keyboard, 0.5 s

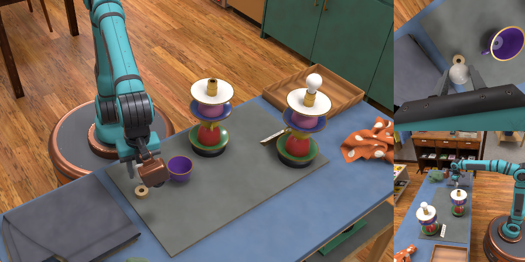R -134 913 832, 0 100 0, 94 0 34, 43. Camera 1022, 2 67 74, 100 -3 0

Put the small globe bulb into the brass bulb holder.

> d28 r39 w30 q17 x4
